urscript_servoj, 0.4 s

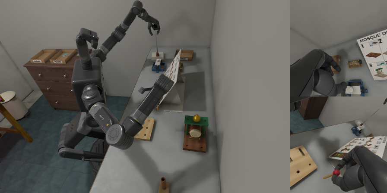R joints 95 70 -60 100 126 -96 -50, 397 -302 239, -1 0 -100, 0 100 0, 3, tips 15 34 124, 16 58 125, 7 45 63, -10 42 56, -22 41 51. L joints 114 46 -59 85 75 -104 34, 540 281 383, 0 0 -100, -100 1 0, 16, tips 15 -25 124, 15 -69 126, 6 -43 74, -10 -40 66, -21 -39 60. Torso joints 213. Base. Camera 257 -1026 925, 8 75 -66, 97 -20 -12
servoj([1.6612, 1.2254, -1.0555, 1.7417, 2.2043, -1.6733, -0.8646]) # right
rq_move(248) # right
set_thumb([0.015, 0.034, 0.124]) # right
set_index([0.016, 0.058, 0.125]) # right
set_middle([0.007, 0.045, 0.063]) # right
set_ring([-0.010, 0.042, 0.056]) # right
set_little([-0.022, 0.041, 0.051]) # right
servoj([1.9886, 0.7950, -1.0286, 1.4838, 1.3003, -1.8212, 0.5859]) # left
rq_move(214) # left
set_thumb([0.015, -0.025, 0.124]) # left
set_index([0.015, -0.069, 0.126]) # left
set_middle([0.006, -0.043, 0.074]) # left
set_ring([-0.010, -0.040, 0.066]) # left
set_little([-0.021, -0.039, 0.060]) # left
set_torso([0.213])
set_base([0.000, 0.000, 0.0000])

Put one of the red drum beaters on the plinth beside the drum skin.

servoj([1.7446, 1.2407, -1.1007, 1.6000, 2.1001, -1.6449, -0.7358]) # right
rq_move(255) # right
set_thumb([0.017, 0.046, 0.121]) # right
set_index([0.018, 0.047, 0.122]) # right
set_ring([-0.010, 0.042, 0.057]) # right
set_little([-0.021, 0.041, 0.051]) # right
servoj([1.9910, 0.7941, -1.0281, 1.4827, 1.3006, -1.8230, 0.5855]) # left
rq_move(213) # left
set_thumb([0.015, -0.026, 0.124]) # left
set_index([0.015, -0.068, 0.125]) # left
set_middle([0.006, -0.044, 0.074]) # left
set_base([0.000, 0.000, 0.0001])
